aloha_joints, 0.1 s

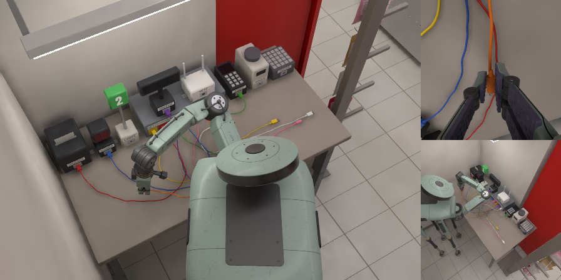R joints -18 110 -70 121 112 -92 53, 264 400 87, -1 12 -99, -100 0 1, 11. Torso joints 572. Base. Camera -577 99 1771, 54 2 -84, 3 -100 -1
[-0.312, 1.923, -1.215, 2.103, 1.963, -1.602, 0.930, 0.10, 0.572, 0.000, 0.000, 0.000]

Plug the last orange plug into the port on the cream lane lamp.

[-0.274, 1.931, -1.243, 2.026, 1.943, -1.616, 0.984, 0.00, 0.572, 0.000, 0.000, 0.000]
